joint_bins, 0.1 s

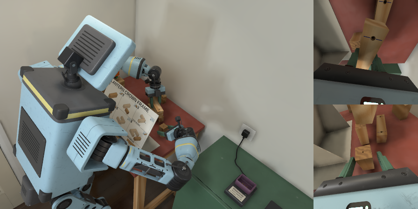R joints 73 47 -70 84 -53 54 -81, 513 -148 48, 1 87 -50, 100 -1 0, 64. L joints 111 7 -98 64 -72 75 -57, 555 -21 130, -10 -25 -96, 94 -35 0, 37. Torso joints 460. Base. Camera -239 -782 1072, 55 52 -65, 73 -67 8

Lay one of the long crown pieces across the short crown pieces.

128 128 128 128 128 128 128 149 128 122 127 125 126 124 145 64 128 128 128 128
